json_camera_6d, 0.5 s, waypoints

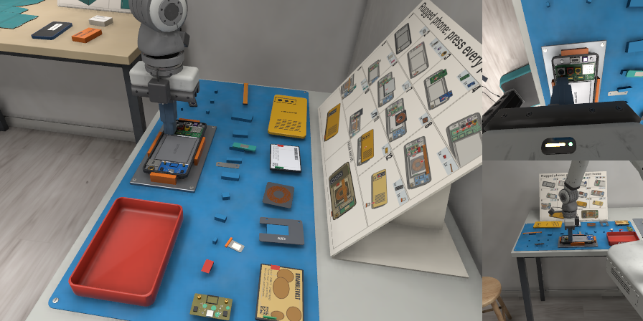R -139 -66 652, -6 77 64, 99 13 -7, 0. Camera 407, 5 -77 -64
{"arm": {"position": [-0.139, -0.066, 0.652], "rotation": [0.135, -0.625, 0.769, 0.989, 0.129, -0.068], "gripper": 0.000}}

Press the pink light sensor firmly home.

{"arm": {"position": [-0.139, -0.058, 0.660], "rotation": [0.134, -0.623, 0.771, 0.989, 0.130, -0.067], "gripper": 0.000}}
